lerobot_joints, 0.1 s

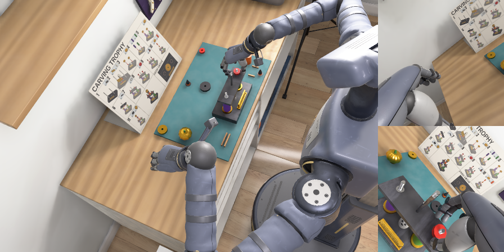R joints 32 68 -45 124 51 -59 33, 470 -254 959, -1 2 -100, 94 35 0, 34, tips 11 20 125, 23 69 125, 6 69 126, -10 40 66, -22 40 59. L joints 80 66 -57 133 70 -94 61, 450 240 1162, 0 0 -100, -100 0 0, 96, tips 15 12 123, 21 -106 124, 4 -106 125, -13 -107 122, -28 -104 102. Torso joints 761. Base. Camera 152 502 2114, 30 -36 -88, -90 -41 -13
{"right_j1.pos": 32.3, "right_j2.pos": 67.6, "right_j3.pos": -45.3, "right_j4.pos": 124.0, "right_j5.pos": 50.6, "right_j6.pos": -59.1, "right_j7.pos": 32.8, "right_grip.pos": 36, "right_thumb_x.pos": 10.9, "right_thumb_y.pos": 19.6, "right_thumb_z.pos": 125.0, "right_index_x.pos": 23.4, "right_index_y.pos": 68.9, "right_index_z.pos": 125.1, "right_middle_x.pos": 6.2, "right_middle_y.pos": 68.5, "right_middle_z.pos": 125.5, "right_ring_x.pos": -9.8, "right_ring_y.pos": 40.5, "right_ring_z.pos": 66.0, "right_little_x.pos": -21.8, "right_little_y.pos": 39.5, "right_little_z.pos": 59.2, "left_j1.pos": 79.9, "left_j2.pos": 65.7, "left_j3.pos": -56.9, "left_j4.pos": 132.9, "left_j5.pos": 69.8, "left_j6.pos": -93.7, "left_j7.pos": 61.0, "left_grip.pos": 100, "left_thumb_x.pos": 15.1, "left_thumb_y.pos": 12.0, "left_thumb_z.pos": 123.1, "left_index_x.pos": 21.1, "left_index_y.pos": -105.7, "left_index_z.pos": 124.2, "left_middle_x.pos": 4.0, "left_middle_y.pos": -106.2, "left_middle_z.pos": 125.3, "left_ring_x.pos": -12.5, "left_ring_y.pos": -106.9, "left_ring_z.pos": 121.6, "left_little_x.pos": -28.1, "left_little_y.pos": -104.4, "left_little_z.pos": 102.2, "t1.pos": 761.4, "forward.pos": 0.0, "left.pos": 0.0, "turn_left.pos": 0.0}

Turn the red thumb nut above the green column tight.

{"right_j1.pos": 29.6, "right_j2.pos": 70.5, "right_j3.pos": -44.9, "right_j4.pos": 128.0, "right_j5.pos": 48.9, "right_j6.pos": -57.7, "right_j7.pos": 35.9, "right_grip.pos": 31, "right_thumb_x.pos": 15.0, "right_thumb_y.pos": 24.4, "right_thumb_z.pos": 124.8, "right_index_x.pos": 23.3, "right_index_y.pos": 68.6, "right_index_z.pos": 125.0, "right_middle_x.pos": 6.6, "right_middle_y.pos": 68.7, "right_middle_z.pos": 124.9, "right_ring_x.pos": -9.8, "right_ring_y.pos": 40.7, "right_ring_z.pos": 65.9, "right_little_x.pos": -21.6, "right_little_y.pos": 39.5, "right_little_z.pos": 59.2, "left_j1.pos": 80.0, "left_j2.pos": 65.4, "left_j3.pos": -56.9, "left_j4.pos": 132.9, "left_j5.pos": 69.7, "left_j6.pos": -94.0, "left_j7.pos": 61.3, "left_grip.pos": 100, "left_thumb_x.pos": 15.1, "left_thumb_y.pos": 12.0, "left_thumb_z.pos": 123.1, "left_index_x.pos": 21.1, "left_index_y.pos": -105.7, "left_index_z.pos": 124.2, "left_middle_x.pos": 4.0, "left_middle_y.pos": -106.2, "left_middle_z.pos": 125.3, "left_ring_x.pos": -12.5, "left_ring_y.pos": -106.9, "left_ring_z.pos": 121.6, "left_little_x.pos": -28.1, "left_little_y.pos": -104.4, "left_little_z.pos": 102.2, "t1.pos": 761.3, "forward.pos": 0.0, "left.pos": 0.0, "turn_left.pos": 0.0}
